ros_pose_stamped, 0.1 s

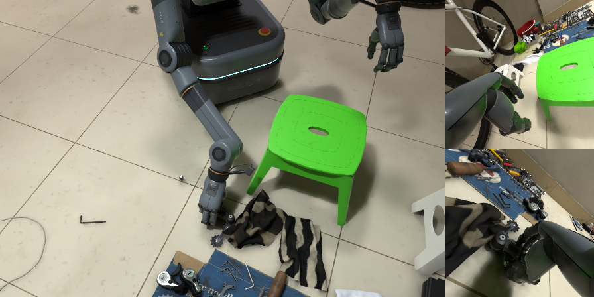R 660 -293 20, 0 0 -100, 68 -73 0, 48, tips 17 14 124, 26 79 125, 6 79 124, -13 40 67. L 541 278 362, 0 0 -100, -98 19 0, 42, tips 16 -17 124, 26 -76 124, 6 -76 124, -15 -77 121. Camera 1132 -464 1052, -55 23 -81, 39 92 0
right_pose: {position: {x: 0.6597, y: -0.2930, z: 0.0204}, orientation: {x: 0.931, y: 0.365, z: 0.002, w: 0.000}}
right_gripper: {position: 0.0478}
right_thumb: {thumb_x: 0.0170, thumb_y: 0.0144, thumb_z: 0.1240}
right_index: {index_x: 0.0264, index_y: 0.0785, index_z: 0.1247}
right_middle: {middle_x: 0.0056, middle_y: 0.0788, middle_z: 0.1243}
right_ring: {ring_x: -0.0131, ring_y: 0.0403, ring_z: 0.0669}
left_pose: {position: {x: 0.5413, y: 0.2783, z: 0.3624}, orientation: {x: 0.638, y: -0.770, z: 0.000, w: 0.000}}
left_gripper: {position: 0.0422}
left_thumb: {thumb_x: 0.0163, thumb_y: -0.0173, thumb_z: 0.1238}
left_index: {index_x: 0.0262, index_y: -0.0760, index_z: 0.1244}
left_middle: {middle_x: 0.0056, middle_y: -0.0762, middle_z: 0.1241}
left_ring: {ring_x: -0.0152, ring_y: -0.0765, ring_z: 0.1211}

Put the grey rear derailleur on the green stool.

right_pose: {position: {x: 0.6598, y: -0.2929, z: 0.0192}, orientation: {x: 0.931, y: 0.365, z: 0.002, w: 0.000}}
right_gripper: {position: 0.0374}
right_thumb: {thumb_x: 0.0170, thumb_y: 0.0203, thumb_z: 0.1240}
right_index: {index_x: 0.0264, index_y: 0.0735, index_z: 0.1247}
right_middle: {middle_x: 0.0056, middle_y: 0.0738, middle_z: 0.1243}
right_ring: {ring_x: -0.0131, ring_y: 0.0402, ring_z: 0.0665}
left_pose: {position: {x: 0.5413, y: 0.2783, z: 0.3623}, orientation: {x: 0.638, y: -0.770, z: 0.001, w: 0.000}}
left_gripper: {position: 0.0424}
left_thumb: {thumb_x: 0.0165, thumb_y: -0.0172, thumb_z: 0.1234}
left_index: {index_x: 0.0258, index_y: -0.0763, index_z: 0.1244}
left_middle: {middle_x: 0.0056, middle_y: -0.0764, middle_z: 0.1242}
left_ring: {ring_x: -0.0157, ring_y: -0.0769, ring_z: 0.1211}
